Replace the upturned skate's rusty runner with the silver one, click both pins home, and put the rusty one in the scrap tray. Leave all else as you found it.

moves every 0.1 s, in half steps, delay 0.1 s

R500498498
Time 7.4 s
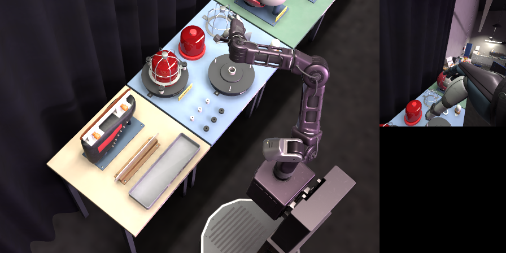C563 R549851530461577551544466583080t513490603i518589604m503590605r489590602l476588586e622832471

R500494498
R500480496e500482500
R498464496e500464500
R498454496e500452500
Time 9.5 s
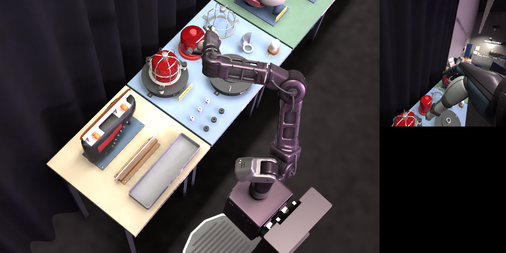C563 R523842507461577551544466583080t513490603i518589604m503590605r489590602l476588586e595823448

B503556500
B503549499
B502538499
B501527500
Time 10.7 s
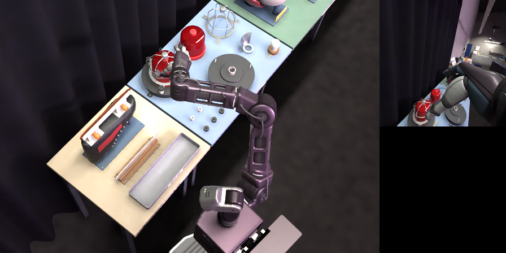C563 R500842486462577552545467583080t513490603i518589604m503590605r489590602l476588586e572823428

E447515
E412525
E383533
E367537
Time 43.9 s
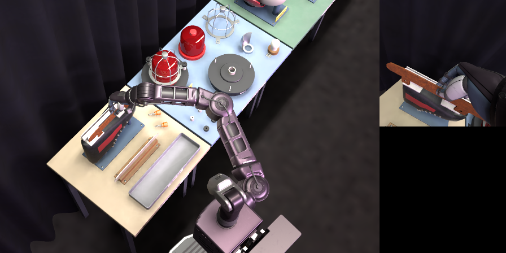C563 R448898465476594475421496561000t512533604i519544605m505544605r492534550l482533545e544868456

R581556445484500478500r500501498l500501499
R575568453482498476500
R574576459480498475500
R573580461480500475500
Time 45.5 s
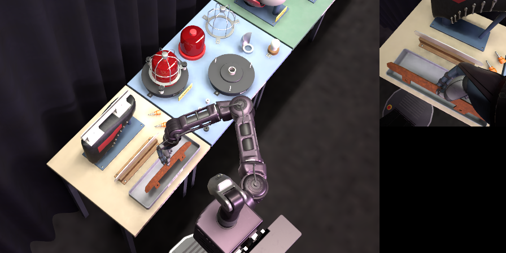C563 R498955437523576439436559550000t512533604i519544605m505544605r491535547l482535542e568888464

hold
hold
hold
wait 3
R506516499500498500500t501512496r500501500
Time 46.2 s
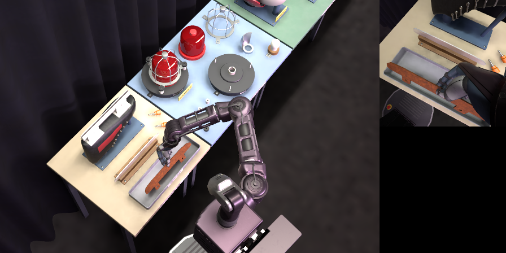C563 R498956437523575439437560549000t512533604i519544605m505544605r491535547l482535542e567889464

R509534501499498502500
R509548501499498502500
R503548499
R499540497
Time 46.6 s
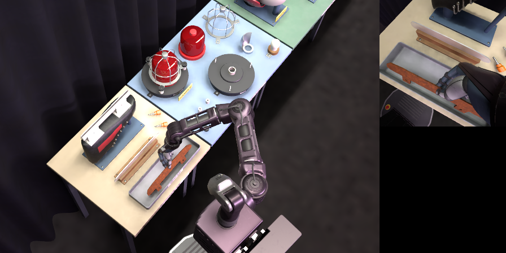C563 R499963437523575438436559548000t512533604i519544605m505544605r491536547l482535542e567893464

R500528496
R501514498
R501504498
hold
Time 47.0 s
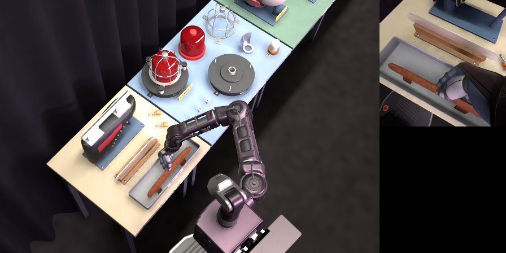C563 R499968437523575439436559548000t512533604i519544605m505544605r491536547l482535542e566896464

hold
hold
Rt501510497i499495499m500495498
R499500497t500503499i500498499m500498499
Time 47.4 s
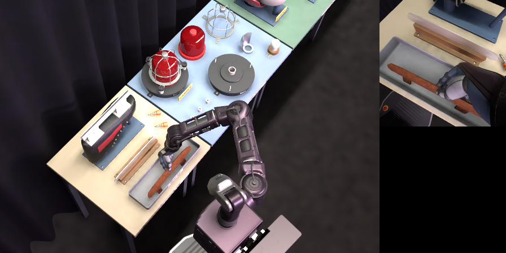C563 R499968437523575439436559548000t512533604i519544605m505544605r491536547l482535542e566896464

Rt500499500i500501500m500501500e497492501
Rt500497500i500503500m500503500
Rt500495500i500505500m500505500
Rt500490500i500512499m500513499r500499504l500499503
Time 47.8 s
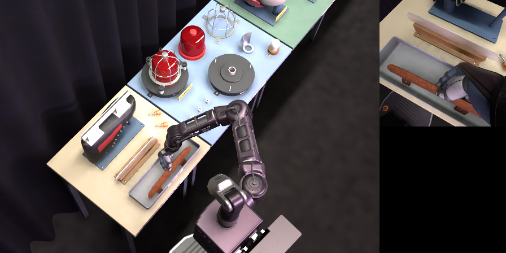C563 R499969437523575439436559548004t512531604i520547606m505547606r491536547l482535542e566895464

Ri500513498r500499503
Rt501495500m500509499r500498505l501499505
Ri500502500r500500503l500499502
Ri500498501m500499500r500501503l500500501
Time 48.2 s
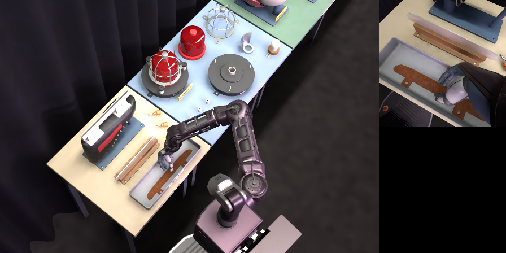C563 R499969437523575439436559548025t512522604i520559604m505560605r491535551l482534546e566895464

Rm500497500r500500502l500500501
R500506500504500505500
R500514500508500510500
R498522499514500516500r500500501l500500501
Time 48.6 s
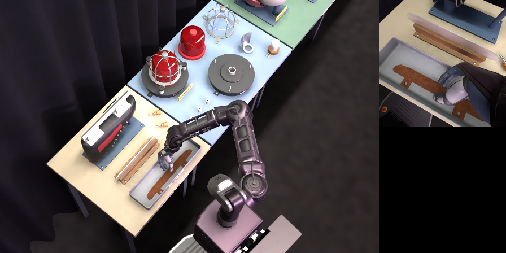C563 R499969437522577440434557549023t513522605i520558605m505558605r491535554l482533548e566895464

R496522500518500524500
R494514501522500528500m500500501l501500501
R493502503523500531500r500499501
R494474501520500527500l501500501
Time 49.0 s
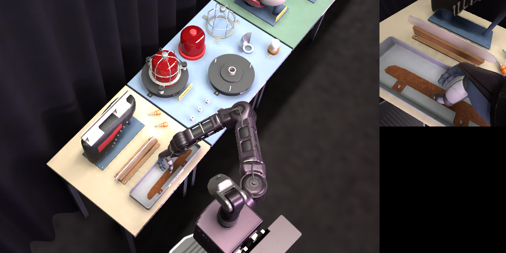C563 R498973438509586450427540555023t513522605i520557605m505557605r491535555l482533549e570898464

R493448500518500524500
R475430505518500521500
R451428514518500524500
R424436522518500524500
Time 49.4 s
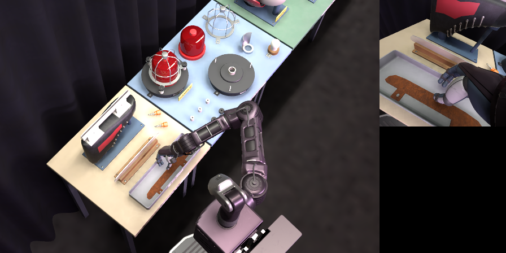C563 R496965439496592460422522559023t513522605i520557605m505557606r492534556l482533550e576897464

R407448526518500524500
R406466532518502521500
R415482536516502520500e448504495
R432498535513500518500
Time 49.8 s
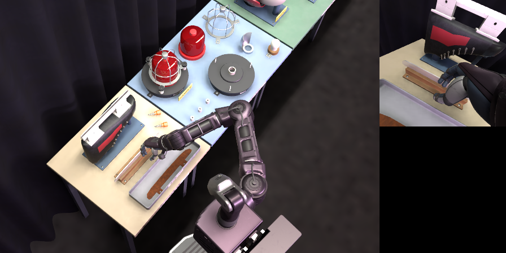C563 R476954446480594473420500560023t513522605i520557605m505557606r492534556l482533550e568895464

R451510532510500514500
R474512519507500507500
R490506508
hold
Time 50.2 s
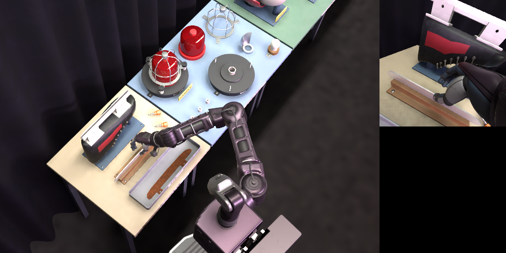C563 R468956452473594478421491560023t513522605i520557605m505557606r492534556l482533550e561898463

hold
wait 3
R495510492
R491524487499502502500
R490532486
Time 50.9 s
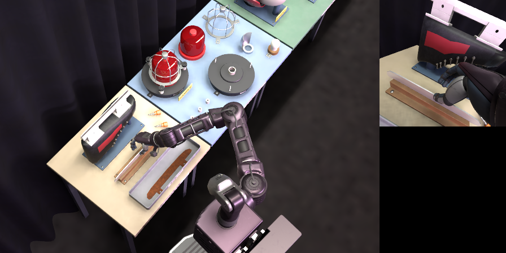C563 R467956451473594478421491560023t513522605i520557605m505557606r492534556l482533550e561898463

R494530491
R498528496502500501500
R499524497
R499516497
